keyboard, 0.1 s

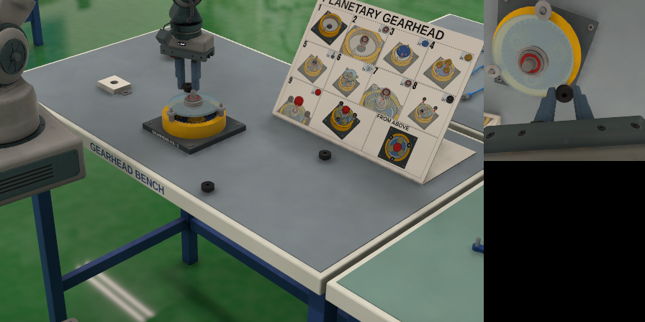R -114 762 1649, 0 100 1, -91 0 42, 25. Base. Camera 843, 0 50 86, 100 -1 0

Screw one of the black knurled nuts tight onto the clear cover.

> z13
